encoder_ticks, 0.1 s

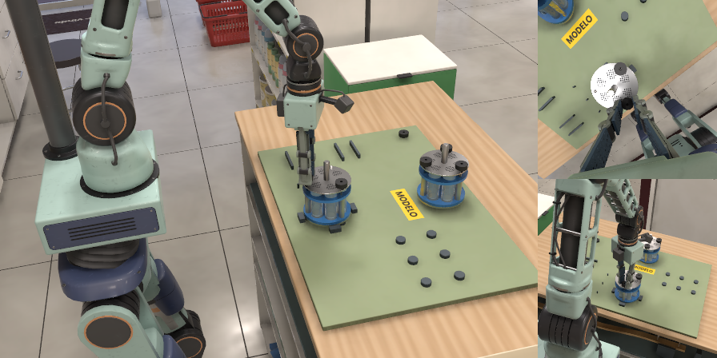R joints -3 15 -6 128 3 38 21, 392 -15 134, 0 0 -100, -43 -90 0, 23. Torso joints 437. Base. Camera 148 -1032 832, 13 82 -56, 98 -20 -7
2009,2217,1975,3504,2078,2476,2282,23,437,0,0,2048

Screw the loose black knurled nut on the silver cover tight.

1982,2219,1948,3504,2091,2474,2430,34,437,0,0,2048
